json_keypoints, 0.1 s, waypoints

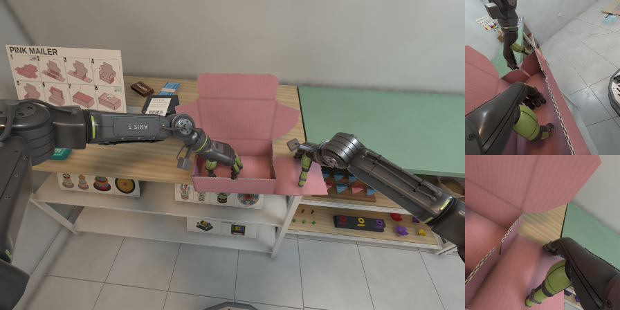R 560 -155 18, -4 13 -99, 100 0 -4, 96, tips 15 -12 123, 21 106 124, 4 110 125, -12 106 121, -28 103 103. L 504 86 17, 1 -1 -100, -16 99 -1, 45, tips 16 -17 124, 21 -76 125, 4 -78 125, -13 -78 121, -27 -80 109. Base. Head 7 48. Camera 100 9 574, 66 8 -75, 12 -99 0
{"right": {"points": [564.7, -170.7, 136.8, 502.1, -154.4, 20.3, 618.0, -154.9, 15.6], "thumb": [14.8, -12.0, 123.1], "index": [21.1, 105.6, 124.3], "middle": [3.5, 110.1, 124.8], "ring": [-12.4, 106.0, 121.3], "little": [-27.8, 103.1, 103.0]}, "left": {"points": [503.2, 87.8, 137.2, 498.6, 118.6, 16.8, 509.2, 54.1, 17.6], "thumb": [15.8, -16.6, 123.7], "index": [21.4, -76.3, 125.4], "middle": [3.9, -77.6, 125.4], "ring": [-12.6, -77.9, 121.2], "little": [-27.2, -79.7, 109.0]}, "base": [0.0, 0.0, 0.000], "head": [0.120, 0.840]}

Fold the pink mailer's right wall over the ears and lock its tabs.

{"right": {"points": [549.3, -172.8, 132.7, 488.0, -154.2, 17.6, 596.2, -159.4, 10.3], "thumb": [14.9, -12.0, 123.2], "middle": [3.8, 96.7, 126.9], "ring": [-12.4, 105.7, 121.6], "little": [-27.9, 104.0, 102.2]}, "left": {"points": [499.9, 91.4, 129.2, 495.3, 122.1, 8.8, 503.6, 57.6, 9.6], "thumb": [14.9, -17.6, 124.0], "index": [21.2, -76.1, 124.7], "middle": [3.9, -77.4, 124.7], "ring": [-12.6, -77.8, 121.2], "little": [-27.2, -79.3, 109.0]}, "base": [0.0, 0.0, -0.001]}
